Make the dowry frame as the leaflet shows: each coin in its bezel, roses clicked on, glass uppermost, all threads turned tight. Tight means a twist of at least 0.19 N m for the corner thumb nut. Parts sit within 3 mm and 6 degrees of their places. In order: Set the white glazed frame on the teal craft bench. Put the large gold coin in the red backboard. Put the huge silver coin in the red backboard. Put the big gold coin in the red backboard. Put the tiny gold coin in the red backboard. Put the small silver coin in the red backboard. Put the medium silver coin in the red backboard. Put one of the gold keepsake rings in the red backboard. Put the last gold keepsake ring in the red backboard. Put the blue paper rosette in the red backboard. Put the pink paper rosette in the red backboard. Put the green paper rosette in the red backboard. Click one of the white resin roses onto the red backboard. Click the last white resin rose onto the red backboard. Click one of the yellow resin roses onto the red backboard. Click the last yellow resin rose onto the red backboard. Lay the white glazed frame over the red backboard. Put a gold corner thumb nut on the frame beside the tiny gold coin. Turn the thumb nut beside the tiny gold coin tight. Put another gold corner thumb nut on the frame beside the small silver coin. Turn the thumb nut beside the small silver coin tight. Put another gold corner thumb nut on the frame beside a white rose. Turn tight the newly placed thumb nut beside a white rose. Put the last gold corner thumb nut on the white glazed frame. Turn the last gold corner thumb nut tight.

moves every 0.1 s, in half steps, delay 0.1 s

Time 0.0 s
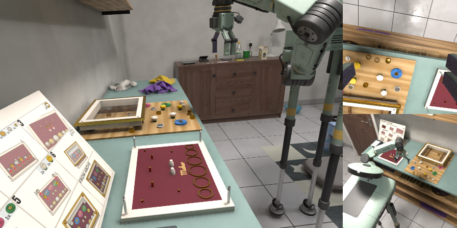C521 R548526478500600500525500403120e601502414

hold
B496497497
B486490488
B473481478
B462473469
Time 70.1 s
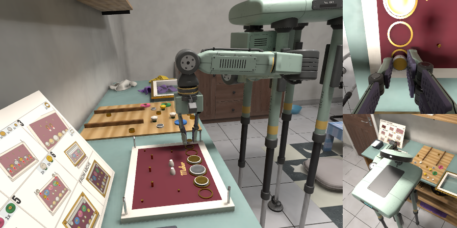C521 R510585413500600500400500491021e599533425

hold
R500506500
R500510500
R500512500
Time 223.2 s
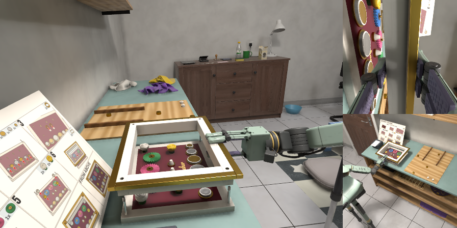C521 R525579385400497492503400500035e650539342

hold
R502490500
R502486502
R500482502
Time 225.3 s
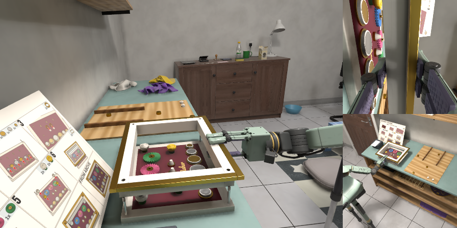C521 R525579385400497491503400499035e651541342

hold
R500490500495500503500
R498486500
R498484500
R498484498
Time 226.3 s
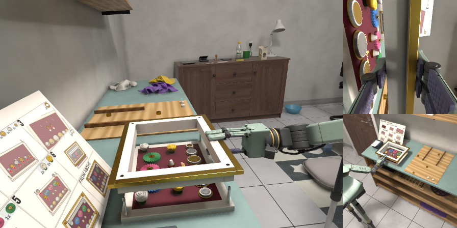C521 R525577385400498491502400502035e651537342

R498496500501500506500
R496498499503500507500
R498500500
R500502500
R502504500
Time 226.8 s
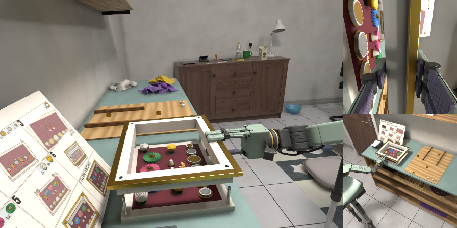C521 R524577385400498491502400500035e650538342

R500506500
R500508500
R500508500
R500496500
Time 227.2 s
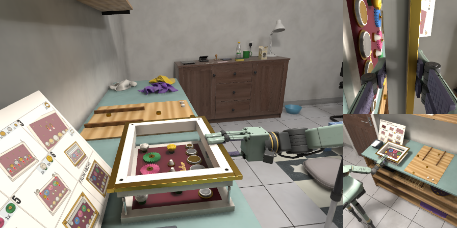C521 R524579385400497491503400499035e650541342

hold
hold
hold
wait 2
R502490502
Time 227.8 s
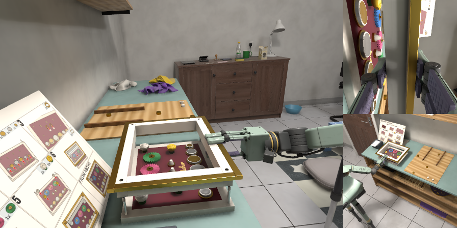C521 R524579385400497491503400500035e650541342

R504486503
R504484503497500505500
R502484500
hold
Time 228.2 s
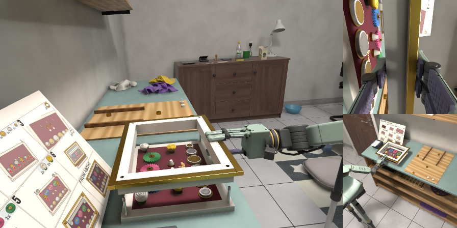C521 R525577385400498491502400501035e651539342

hold
hold
R502498500501500506500
R502502502
R500506502503500507500
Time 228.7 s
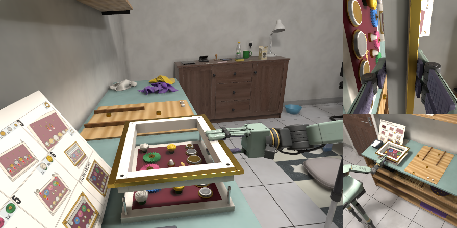C521 R525577385400498491502400501035e651538342

R500508502
R500508502
R500506500499500506500
R500506500
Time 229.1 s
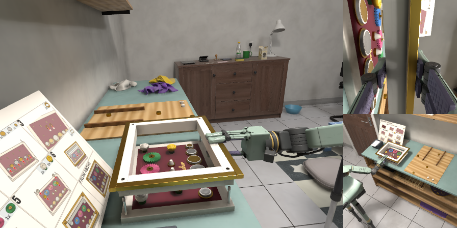C521 R525579386400497491503400499035e651542342

R500498500499500506500
hold
R500494500495500505500
hold
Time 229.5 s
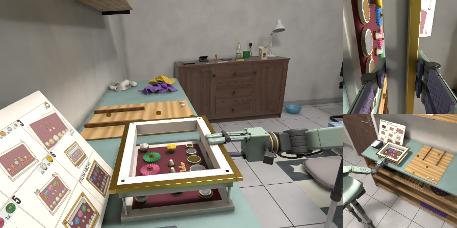C521 R525580386400497491503400498035e651543342

R500496500
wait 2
R500492500495500503500
R500486498
R500482498495500505500
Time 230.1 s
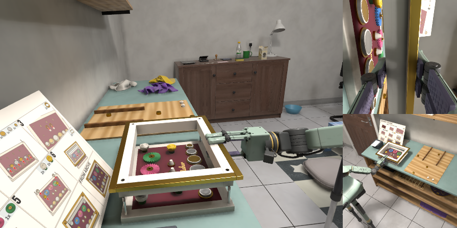C521 R525579386400497491503400499035e651542342

R500482498497498505500
R500484498
hold
R500496500499502506500
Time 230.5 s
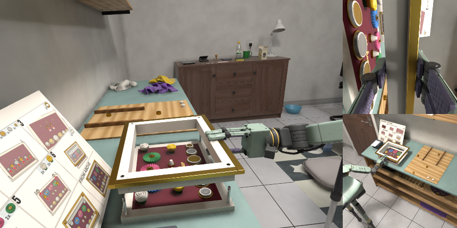C521 R525577385401498490502400502035e651538342

hold
hold
hold
hold
R502496500501500506500
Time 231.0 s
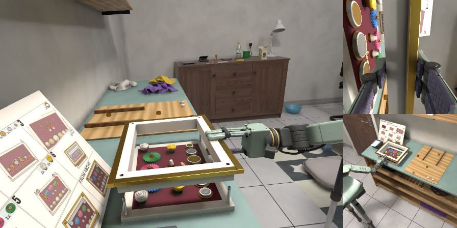C521 R525577385400498491502400502035e651538342

R502498498503500507500
R500500498
R500502498
R500502500501500506500
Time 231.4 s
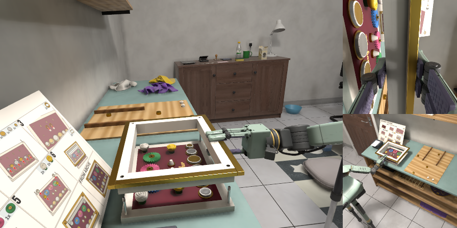C521 R525577385400498491502400501035e652539342

R500504500
R500506500
R500508500
R500508500
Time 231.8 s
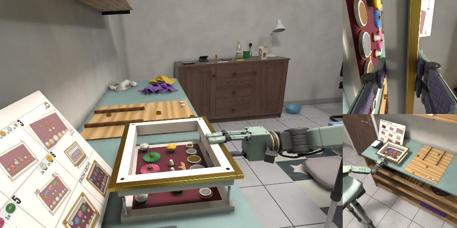C521 R525579385400497491503400500035e651542342

R500498500
hold
hold
hold
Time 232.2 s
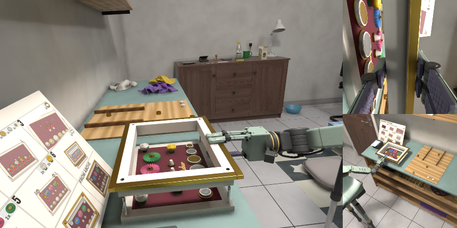C521 R525579385400497491503400500035e652542342

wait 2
R500492500
R500488500
R500484500
R500484502
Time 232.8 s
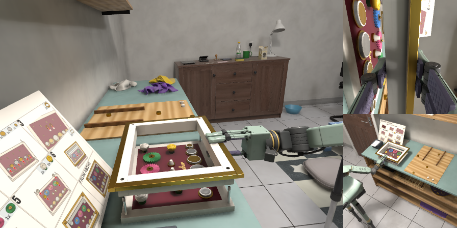C521 R525578385400498491502400501035e652541342

hold
R500494500
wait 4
R502498500
R502504498
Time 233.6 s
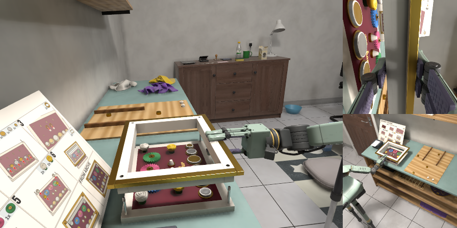C521 R525577385400498491502400501035e652540342

R500506498501502506500
R500506498
R500506500
R500508500
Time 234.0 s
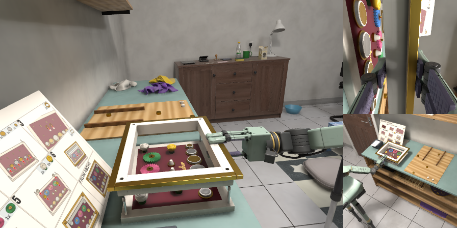C521 R525579385400497492503400500035e652542341

R500498500
hold
hold
hold
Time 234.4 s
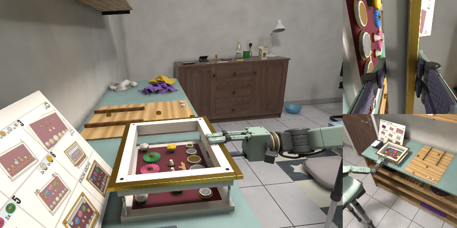C521 R525579385400497492503400500035e652542341

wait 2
R500494502499498506500
R499488504
R499484504499496504500
R499484504
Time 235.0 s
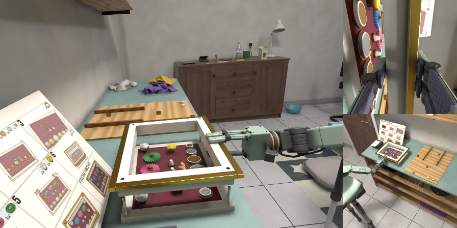C521 R525578385400498491502400501035e652542342

R500488502500500508500
R500494502500502508500
hold
hold
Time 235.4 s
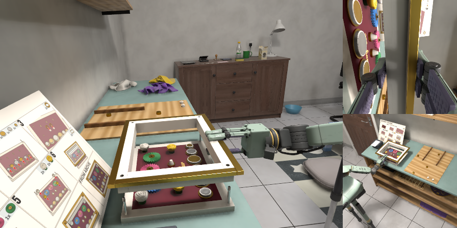C521 R524577386400497491502400500035e651541342

hold
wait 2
R500500500501498506500
R500504502
R500508502
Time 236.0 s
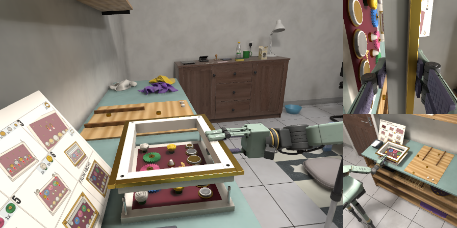C521 R525577385401497490503400500035e651541342

R502508502
R502508500
R500508500
R500496500499500506500
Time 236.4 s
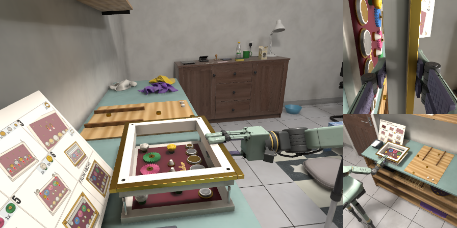C521 R525579386401497489503400499035e651544342

hold
R500492500495500505500
R500496500
hold
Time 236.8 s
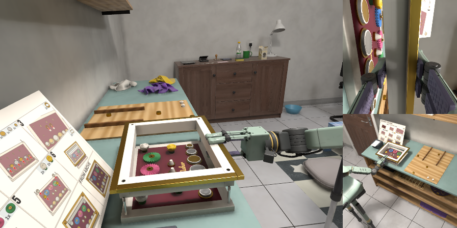C521 R525579386401497490503400499035e651544342

hold
R500490498495500503500
R500484498495502503500
R500482498
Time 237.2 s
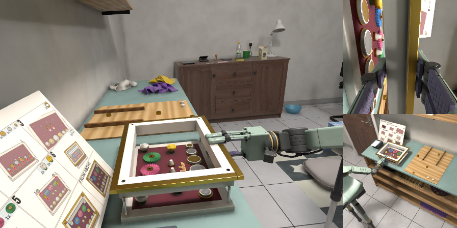C521 R525579386401497490503400499035e651544342

R500484498499500506500
R500488498
hold
hold
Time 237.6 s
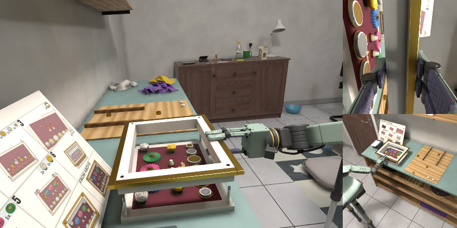C521 R525577385400498490502400501035e652541342

R502494492
R503494486
R502494482
R501494486501500506500
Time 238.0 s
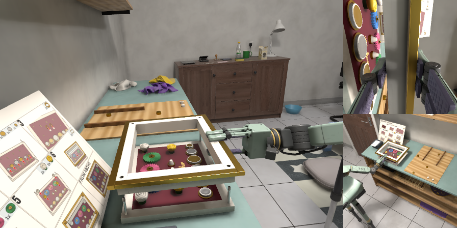C521 R525577384400498491502400501035e653541342

R502496490
hold
R500496500
hold
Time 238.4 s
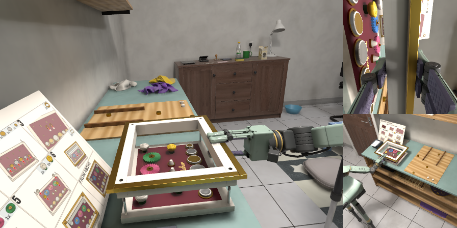C521 R525577381400498491502400501035e655541341

hold
R500500500
R500504502500502508500
R500508502
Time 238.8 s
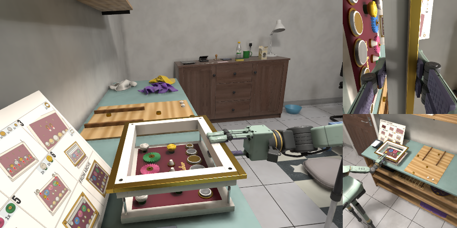C521 R525577382400498491502400501035e655541341

R500508500
R500508498501498504500
R500508500
R502508500499500504500e496500499
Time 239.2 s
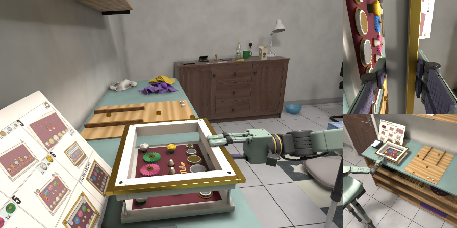C521 R525579382400497491503400500035e655545341

R502504500e496496499
R500500502e500510498
Re500518498
Re504512499
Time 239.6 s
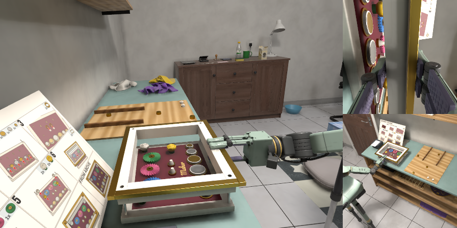C521 R525581382400498491502400501035e654543341

Re504510499
Re505516497
R500496500e505512497
Re502512498
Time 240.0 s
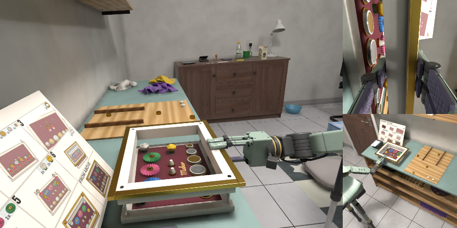C521 R525581382400498491502400501035e654544341

Re502514498
Re502514498
R500500500e503512496
R500504500501500504500e503512496
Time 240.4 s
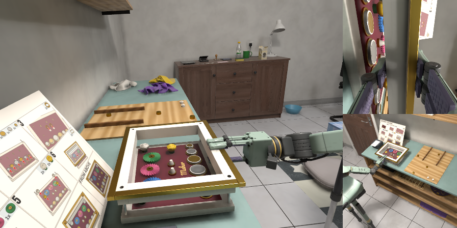C521 R525581382400498491502400501035e654543341

R500508500500500500500e500506498
R500508502500500500500e503504496
R500504502502500502500e503508496
R500504500502500502500e505512497
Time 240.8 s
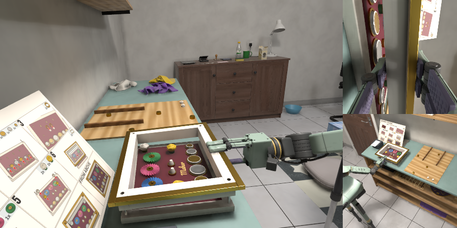C521 R525583382400501491499400501035e653542341

R500502500e505508497
R500500500498500498510e504506499
R498494502499500496500e504498499
R500492502501500494510e500484502
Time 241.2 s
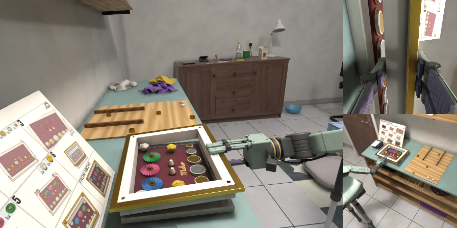C521 R525585382400504491496400501038e653541342

R506494501502500488500e501458506
R510494502502500480500
R512496500502500472500
R510496502503500474500e505434515
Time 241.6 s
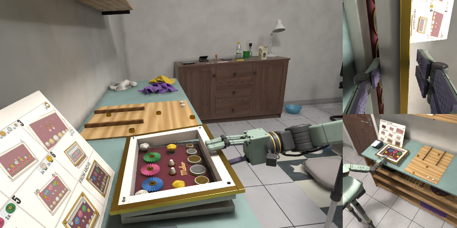C521 R525584382401514491486401499049e652533343

R508496502501500484500e519496498
Re526546485
R502498498500500500500e524566482
R500498500e522572484
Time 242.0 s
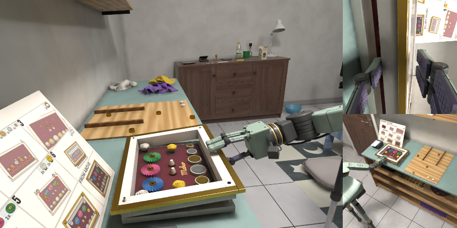C521 R526583382404527491473404498049e655529343

Re523572486
Re518572491
R500498500500500500503e518574491
R500498500500500490500
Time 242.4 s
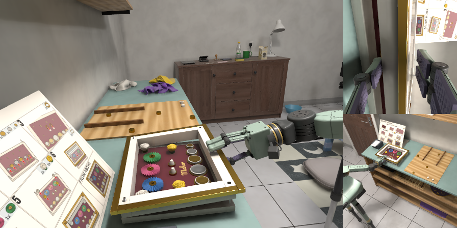C521 R526583382404527491474404498049e659545340

R502498500503500476500e487438505
R504498501502500478500
R502504500500500488500
R502506500
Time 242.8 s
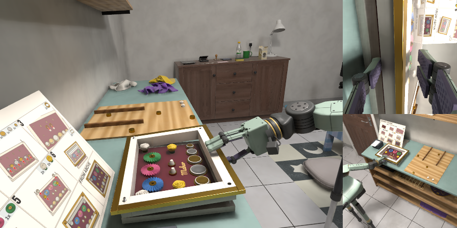C521 R527584382408538492462408497052e658540341

R504504499
R506504499
R506506499
R504506501
